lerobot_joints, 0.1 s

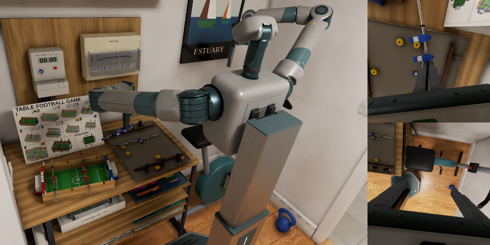R joints -14 130 22 117 127 -76 35, 461 -387 1376, 0 0 -100, 0 -100 0, 128. L joints 72 31 -93 79 76 -75 -22, 676 200 959, 1 -1 -100, 95 30 1, 5. Torso joints 916. Base. Camera -569 806 1903, 65 -54 -53, -57 -81 14
{"right_j1.pos": -14.4, "right_j2.pos": 130.4, "right_j3.pos": 21.9, "right_j4.pos": 117.1, "right_j5.pos": 126.7, "right_j6.pos": -75.5, "right_j7.pos": 35.4, "right_grip.pos": 100, "left_j1.pos": 72.1, "left_j2.pos": 30.7, "left_j3.pos": -92.7, "left_j4.pos": 78.8, "left_j5.pos": 76.4, "left_j6.pos": -74.7, "left_j7.pos": -22.1, "left_grip.pos": 4, "t1.pos": 916.1, "forward.pos": 0.0, "left.pos": 0.0, "turn_left.pos": 0.0}

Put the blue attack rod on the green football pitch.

{"right_j1.pos": -14.5, "right_j2.pos": 130.4, "right_j3.pos": 21.8, "right_j4.pos": 117.1, "right_j5.pos": 126.7, "right_j6.pos": -75.5, "right_j7.pos": 35.4, "right_grip.pos": 100, "left_j1.pos": 71.7, "left_j2.pos": 41.3, "left_j3.pos": -91.6, "left_j4.pos": 86.9, "left_j5.pos": 76.7, "left_j6.pos": -75.3, "left_j7.pos": -11.9, "left_grip.pos": 0, "t1.pos": 916.1, "forward.pos": 0.0, "left.pos": 0.1, "turn_left.pos": 0.0}
